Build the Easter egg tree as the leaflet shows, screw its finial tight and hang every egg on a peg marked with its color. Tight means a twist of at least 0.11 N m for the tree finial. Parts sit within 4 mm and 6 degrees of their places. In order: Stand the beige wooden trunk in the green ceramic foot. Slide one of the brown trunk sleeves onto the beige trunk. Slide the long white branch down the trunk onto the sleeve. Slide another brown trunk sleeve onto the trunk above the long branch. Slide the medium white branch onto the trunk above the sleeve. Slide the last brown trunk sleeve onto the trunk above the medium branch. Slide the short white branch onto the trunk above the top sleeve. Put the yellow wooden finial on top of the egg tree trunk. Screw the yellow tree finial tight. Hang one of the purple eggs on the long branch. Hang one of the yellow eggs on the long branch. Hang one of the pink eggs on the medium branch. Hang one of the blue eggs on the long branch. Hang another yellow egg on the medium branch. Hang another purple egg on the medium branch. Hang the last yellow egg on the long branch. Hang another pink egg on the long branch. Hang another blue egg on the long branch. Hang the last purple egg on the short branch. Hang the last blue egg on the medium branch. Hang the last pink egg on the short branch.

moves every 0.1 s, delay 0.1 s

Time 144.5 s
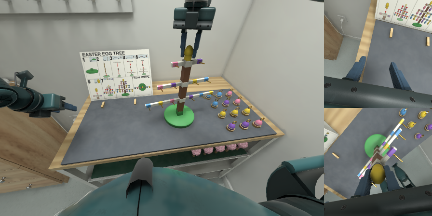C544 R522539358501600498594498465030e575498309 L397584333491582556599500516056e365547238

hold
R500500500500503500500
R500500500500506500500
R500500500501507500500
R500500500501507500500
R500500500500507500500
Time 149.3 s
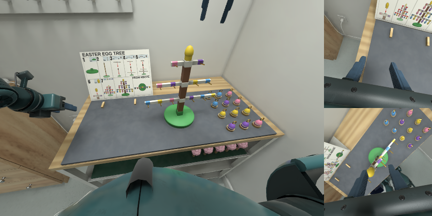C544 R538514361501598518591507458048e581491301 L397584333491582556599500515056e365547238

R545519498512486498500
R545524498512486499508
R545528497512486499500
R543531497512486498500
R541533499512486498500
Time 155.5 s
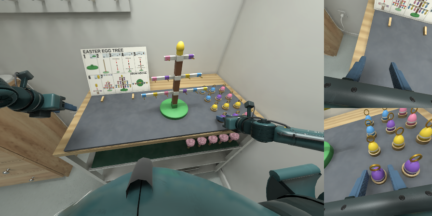C544 R580615352489559580599500513041e632546262 L397584333491582556599500516056e365547238

R500500500
hold
R500498500
R499488500
R497478500
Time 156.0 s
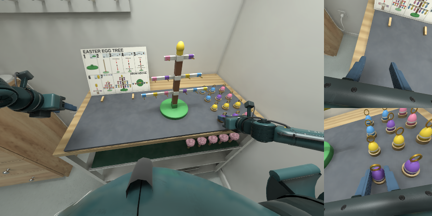C544 R580615352489559580599500513029e632546262 L397584333491582556599500516056e365547238

R492475501
R485477503500499500500
R474483505
R465487507500499500500e494490536 Le501500500
R458490509500498500500
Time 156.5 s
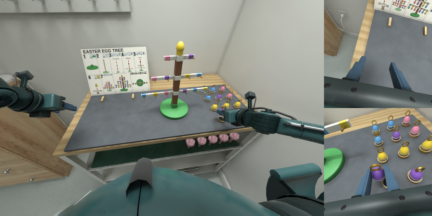C544 R573604354488559580599500514029e631545263 L397584334491582556599500516056e365547238

R454491509
R452489510500498500500e480497550
R451489510500498500500e476504547
R453491509500498500500e472500545
R455490509e471494542
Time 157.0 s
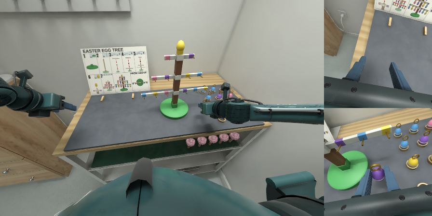C544 R548598358486559579599500517029e622541289 L397584333491582556599500516056e365546238

R462491507500498500500e473493533
R472493505
R486497503
R495499501
hold
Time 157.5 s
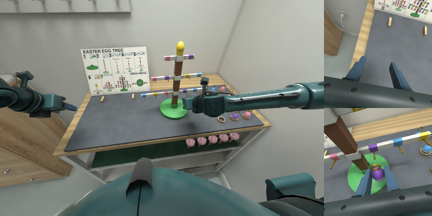C544 R530594362485559579598500519029e609539304 L397584333491582556599500516056e365546238

hold
R500502509
R499504517
R497505518
R497504516
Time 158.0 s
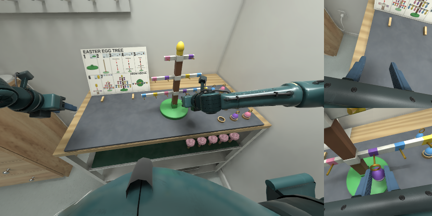C544 R530596366485559579598500519029e608539305 L397584333491582556599500516056e365546238

R498504513
R498505509
R499503505
R500501501500500500510
hold
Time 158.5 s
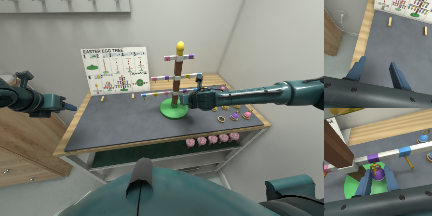C544 R529598372484559579598500519030e605540308 L397584333491582556599500516056e365546238

hold
hold
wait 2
R502498489
R505497477e508497492
R510498473500501500500
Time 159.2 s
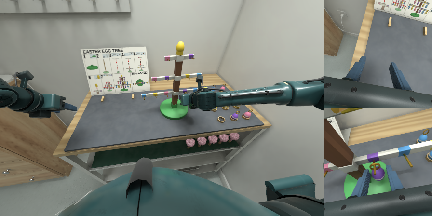C544 R529597370484559579598500519039e606541307 L397584333491582556599500516056e365546238

R514500475
R520503483499502500500
R527505492498504500500
R535508500498505500500
R542510504497505500512
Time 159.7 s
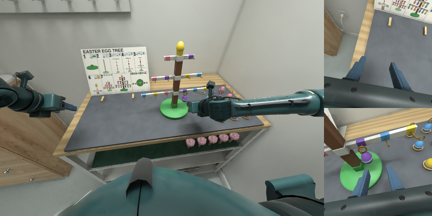C544 R539598359487560579599500516039e615541298 L397584334491582556599500515056e365546238

R547511505497506500500e521501470
R549512506497507500500e517499470 Le500502500
R548511506497507500500
R546511505497506500500
R538509504497505500500
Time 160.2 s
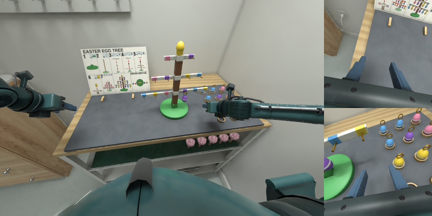C544 R564604362496564576600501504051e625542282 L397584333491582556599500516056e365546238

R529507503498504500500
R515503501
R505501500500501499500
hold
hold
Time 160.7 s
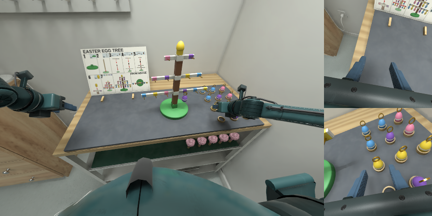C544 R577607363501567575600500498051e628543275 L397584333491582556599500516056e365546238

R500506507500501500500
R500512515499502500500
R500515518
R500515517
R500513515
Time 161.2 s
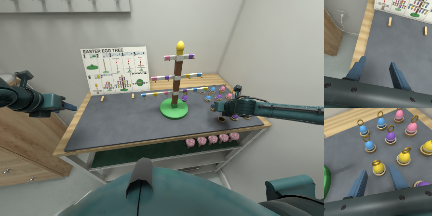C544 R577611368503567574600500497051e625543281 L397584333491582556599500516056e365546238

R500510513
R501506507e496498508
R500502502
hold
R500500500500501500460
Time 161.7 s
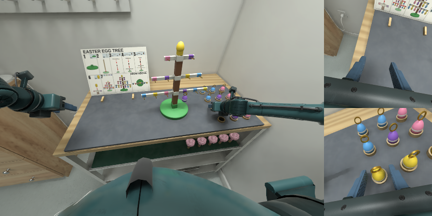C544 R577616374503567574600500497051e623544287 L397584334491582556599500516056e365546238

R500500500500501500460
R500500500500500500460
R500500500500500500460
R500500500500500500500
R500500500
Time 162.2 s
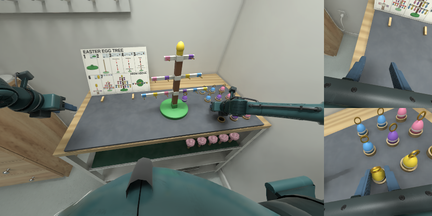C544 R577616374503567574600500496030e622544287 L397584333491582556599500516056e365546238

R500498500
R499488499
R497477498
R492478496
R486486493500499500500
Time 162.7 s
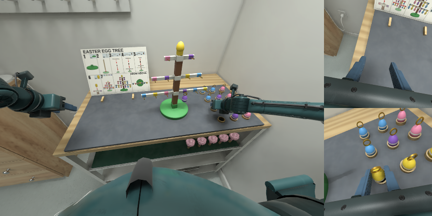C544 R576611373503567574600500496029e623542285 L397584333491582556599500516056e365546238

R476496488
R466504484500499500500
R457504481e487501524
R453499480500499500500e481498528
R451492481e479497530
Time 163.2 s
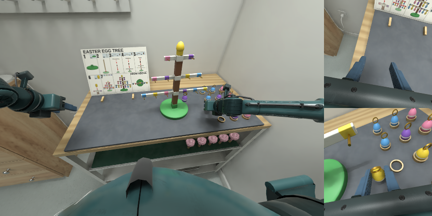C544 R561608366502567574600500497029e620542291 L397584333491582556599500516056e365546238

R451487483500499500500e475497531
R451484485e470494533
R451483488500499500500
R450484491
R449487493499499500500e456496531
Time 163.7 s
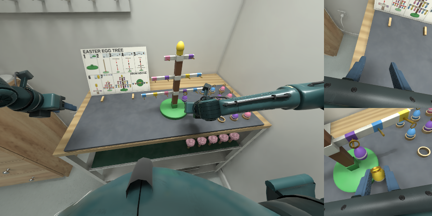C544 R534601357501567574600500499029e605540308 L397584334491582556599500516056e365546238

R448490495e450495529
R448491497500499500500e449496525
R447493499501498500500e449499520 Le500503499
R448495499e451500516
R458497500500499500500 Le500503501
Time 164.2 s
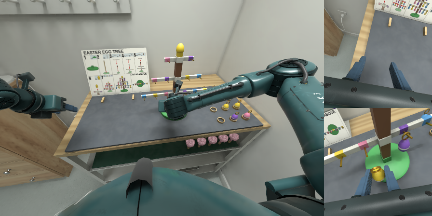C544 R506597354499567574600500501029e578539323 L397585334491582556599500516056e365547238

R470497500
R484499500
R495498501
hold
hold
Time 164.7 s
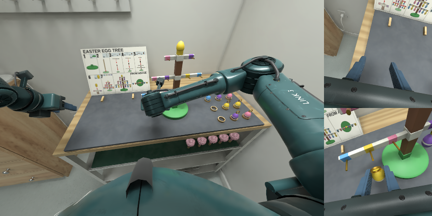C544 R492594354499567574600500501029e564540325 L397584334491582556599500516056e365547238

hold
R498502509e498496500
R497504518
R497504521
R497505518
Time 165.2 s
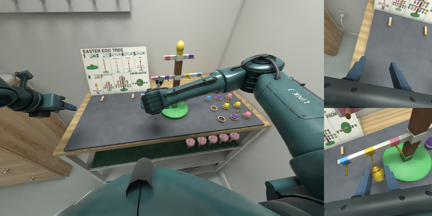C544 R491595358499567574600500501029e564539325 L397584333491582556599500516056e365547238

R497505514
R498505510
R500504505
R500502501500500500510
R500500500500500500509
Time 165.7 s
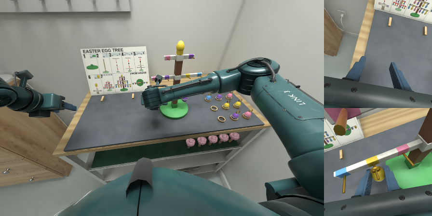C544 R490598365499567574600500502029e563541325 L397584333491582556599500516056e365547238

hold
hold
hold
hold
R503499486
R506497472
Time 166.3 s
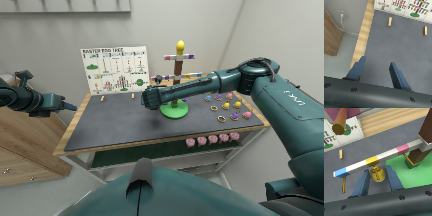C544 R490597364499567574600500501038e563541325 L397584333491582556599500516056e365547238

R513497470e510497499
R520498475500500500500e517494497 Le500501499
R530499484500499500500e529496494
R540500492e541496490
R549499497500499500500e551495483
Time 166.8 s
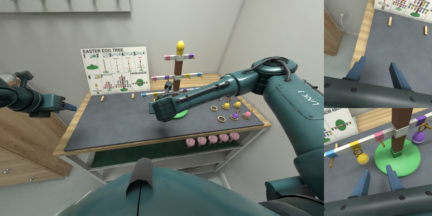C544 R502596351498567574600500503038e572539324 L397584333491582556599500516056e365547238

R553501498500498500500e557496476 Le500498500
R556500499e560497469
R556497500500498500500e559496461
R554498500e556500455
R554495501500498500500e553500447
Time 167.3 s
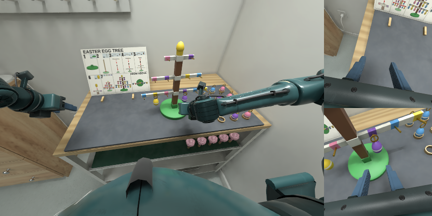C544 R531596351495567574600500506038e602538310 L397584334491582556599500515056e365547238

R555493502
R556491502500499500512
R556493502500499499500
R555495502500498500500
R555499500500498500500
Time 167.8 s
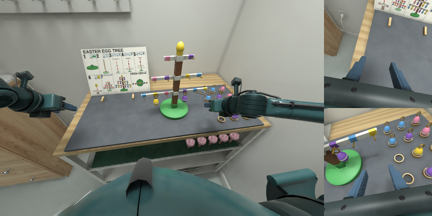C544 R561593352493567574600500509050e627540278 L397584333491582556599500515056e365547238

R556504499
R555509497500499500500e505514449
R554512496500498500500e502512454
R553514496e499508464
R553517495500498499500
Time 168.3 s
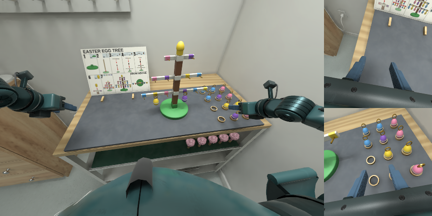C544 R591596351490567574599501513050e633547248 L397584333491582556599500515056e365547238

R551520494
R549520494500498500500
R540516495
R529512497
R515506499
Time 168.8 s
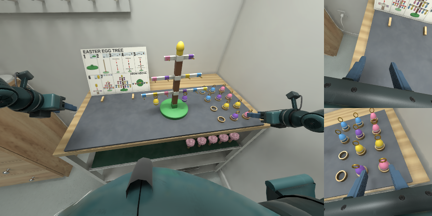C544 R616606349488567573599501515050e632546238 L397584333491582556599500516056e365547238

hold
hold
hold
R499506507e501503506
R498512514501501499500
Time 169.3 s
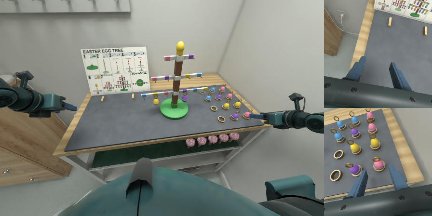C544 R618607349488567573599500515050e632545238 L397584333491582556599500516056e365547238

R498515517
R497514517
R498513515
R499511512
R500507506
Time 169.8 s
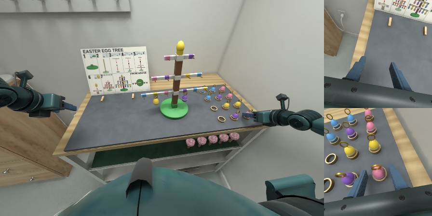C544 R617614357489566574599500515050e633545249 L397584333491582556599500516056e365547238

R500502502
hold
R500500500500500500460
R500500500500500500460
R500500500500500500460
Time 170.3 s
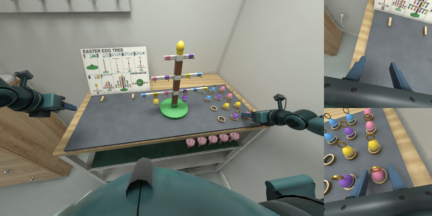C544 R617615359489566574599500515040e633545252 L397584333491582556599500516056e365547238

R500500500500500500465
hold
hold
R500497500
R499486499
R497474499
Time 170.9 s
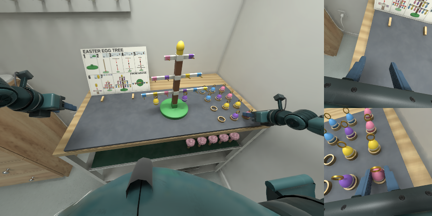C544 R617615359489567574599500515029e633545252 L397584333491582556599500516056e365547238

R490466500
R482462501
R472461502
R466462502e499503504
R463463502e500503508
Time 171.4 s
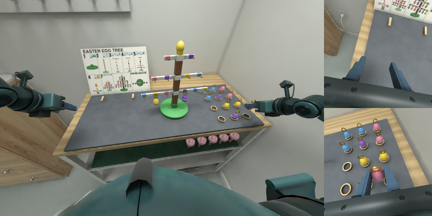C544 R609597359489567574599500514029e633545247 L397584333491582556599500516056e365547238

R462463501500499500500
R461466501
R460467501
R457471500
R454476500500499500500
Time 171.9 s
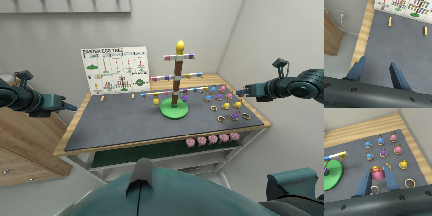C544 R588577359489567574599499515029e633544254 L397584333491582556599500516056e365547238

R451484499
R449492498
R449502496500499500500
R449510495e485488541
R449513495e481486544
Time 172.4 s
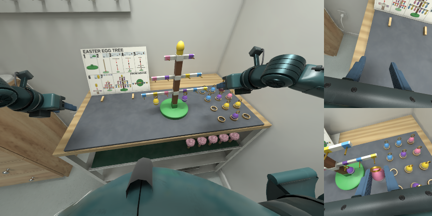C544 R562570358488567574599499516029e629539274 L397584333491582556599500516056e365547238

R449511496500499500500
R449508497
R447505497
R447502498500499500500e458491546
R448500499e455490541
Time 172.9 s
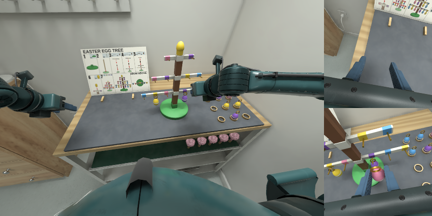C544 R533576355488567574599499517029e613534300 L397584333491582556599500516056e365547238

R448497499e451490537
R448496499500499501500e451492531
R449495499e450494526
R450494499500499500500e451493521
R460494500
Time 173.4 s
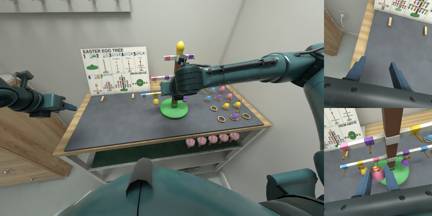C544 R505575355487567573598500518029e586529318 L397584333491582556599500516056e365547238

R472495500500499500500
R486497500
hold
R500500500
hold
R500500501
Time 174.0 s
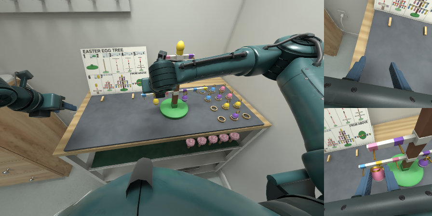C544 R491572354486567573598500519029e573527322 L397584333491582556599500516056e365547238

R499502509
R498503518
R497504520
R497504517
R498505513
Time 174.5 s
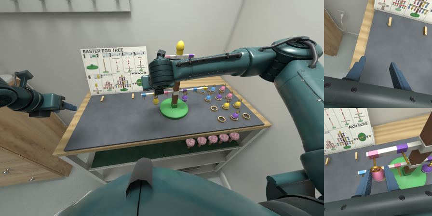C544 R490574361486567573598499519029e573529323 L397584333491582556599500516056e365547238

R498506510
hold
R500501501500500500510
hold
R500500500
